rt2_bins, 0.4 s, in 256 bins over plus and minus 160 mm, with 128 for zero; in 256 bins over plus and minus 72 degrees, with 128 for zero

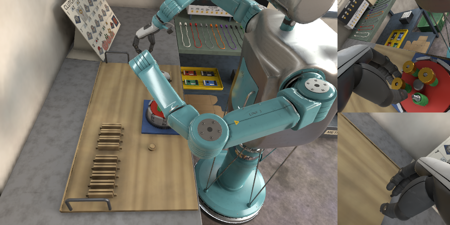R 536 -271 970, 0 0 -100, 100 0 0, 26, tips 15 26 125, 24 68 125, 6 67 125. L 467 19 960, 1 0 -100, 46 89 0, 21, tips 16 -28 125, 24 -65 125, 6 -63 125. Base. Camera 508 676 1552, -8 -69 -72, -100 4 8

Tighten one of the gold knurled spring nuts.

0 128 128 128 128 128 128 185 128 128 128 128 128 128 128 128 128 128 128 128 127 129 205 191 128 130 128 128 127 128 128 126 128 128 128 128
